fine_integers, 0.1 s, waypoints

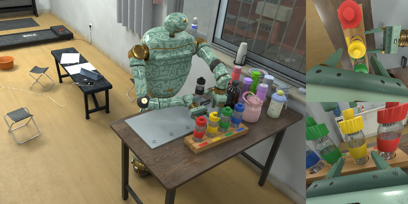R 589 20 841, 97 9 -22, 9 -100 -1, 82. L 639 22 964, 1 0 -100, -95 31 -1, 85. Base. Camera 1643 -927 1840, -74 40 -54, 44 90 6
58883,1983,84133,-24021,-1067,-19215,8191,63910,2214,96381,-18368,25386,-161,8480,0,0,0

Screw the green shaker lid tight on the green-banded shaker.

57314,5329,84205,-23469,-2190,-18879,8191,63794,2952,98365,-23349,20977,-215,8480,-2,53,5
